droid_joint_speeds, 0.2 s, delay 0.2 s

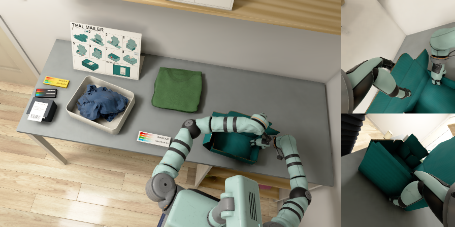R joints 58 37 -47 59 127 -84 -53, 558 -149 20, 0 10 -100, -6 99 10, 20, tips 13 24 104, 18 55 105, 3 56 106. L joints 88 18 -46 84 82 -117 94, 552 -71 281, 3 1 -100, -97 23 -2, 57, tips 12 -6 105, 17 -76 105, 4 -76 105. Torso joints 246. Base. Camera -124 168 1496, 41 13 -90, 39 -92 5

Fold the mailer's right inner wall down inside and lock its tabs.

[0.00, 0.00, 0.00, 0.00, 0.00, 0.00, 0.00, 0.78, 0.000, 0.000, 0.000, 0.000, 0.000, 0.000, 0.000, 0.000, 0.000, 0.00, 0.00, 0.00, 0.00, 0.00, 0.00, 0.00, 0.25, 0.000, 0.000, 0.000, 0.005, 0.000, 0.002, 0.000, 0.000, 0.000, 0.000, 0.000, 0.000, 0.00]
